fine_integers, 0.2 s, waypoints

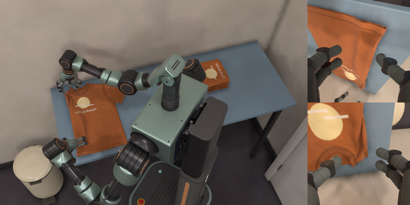R 681 -39 98, 13 11 -99, 66 73 17, 55, tips 0 -37 146, 12 36 147, -12 35 147. L 439 203 91, 6 -54 -84, 62 68 -40, 55, tips 0 37 146, 12 -35 147, -12 -35 147. Base. Camera -255 668 1616, 28 -47 -84, -86 -51 1
68116,-3899,9806,11029,28435,2327,5526,0,-3685,14573,1151,3559,14651,-1152,3543,14676,43858,20250,9141,8906,26582,-7522,5511,0,3688,14594,1151,-3539,14697,-1151,-3527,14678,0,0,0

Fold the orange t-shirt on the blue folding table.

67962,-4141,9926,11028,28419,2410,5621,0,-3732,14578,1151,3618,14656,-1151,3607,14680,43649,20010,9302,8919,26571,-7463,5575,0,3719,14597,1151,-3576,14702,-1152,-3565,14682,-2391,-2767,-15
